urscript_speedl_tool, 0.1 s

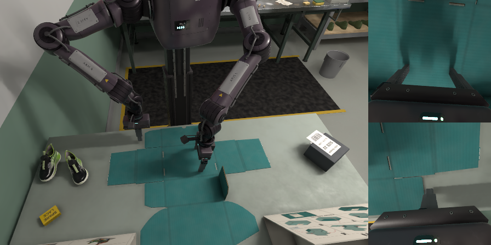R -211 811 618, 2 98 -17, -99 0 -11, 0. L 58 823 514, -15 99 -2, -11 0 99, 104. Base. Camera 839, -1 75 66, 100 1 0

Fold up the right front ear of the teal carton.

speedl(in_tool([0.006, 0.004, 0.050, 0.00, 0.00, 0.00]), a=5) # right
rq_move(255) # right
speedl(in_tool([0.000, 0.000, 0.000, 0.00, 0.00, 0.00]), a=5) # left
rq_move(13) # left
set_base([0.000, 0.000, 0.00])
